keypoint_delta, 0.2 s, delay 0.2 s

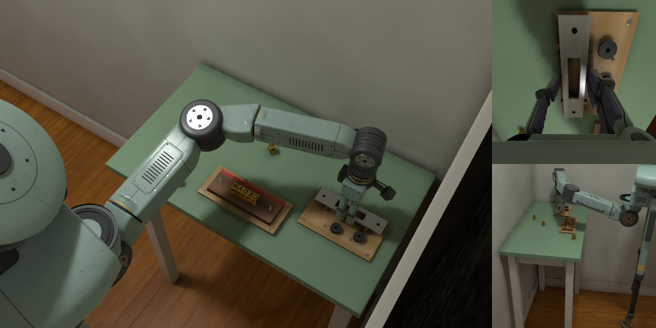R 241 1156 659, 0 100 0, -54 0 -84, 48. Base. Camera 1195, -1 83 56, 100 2 0

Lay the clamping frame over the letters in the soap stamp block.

R500504500500499499500499499 B500500500
